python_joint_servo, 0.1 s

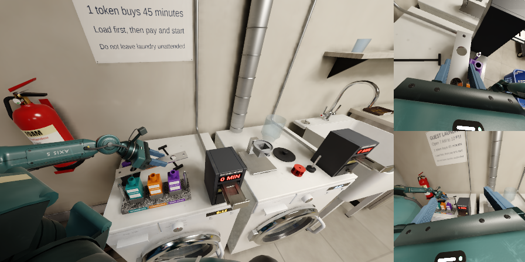R joints 12 55 62 143 -55 74 4, 250 -241 537, 59 80 -7, 81 -59 6, 110. L joints 99 100 -119 122 -74 29 -37, 400 332 180, 56 -50 -66, -67 -74 0, 41. Torso joints 499. Base. Head 25 34. Camera 109 37 593, 75 35 -56, 42 -91 0
right.servo_j([0.201, 0.963, 1.089, 2.488, -0.951, 1.299, 0.068])
right.gripper.move(0.110)
left.servo_j([1.725, 1.746, -2.083, 2.131, -1.299, 0.507, -0.650])
left.gripper.move(0.041)
torso.move(0.499)
base.move(0.000, 0.000, 0.000)
head.move(0.435, 0.600)

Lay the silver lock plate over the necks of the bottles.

left.servo_j([1.713, 1.792, -2.098, 2.175, -1.185, 0.577, -0.867])
left.gripper.move(0.028)
head.move(0.432, 0.600)
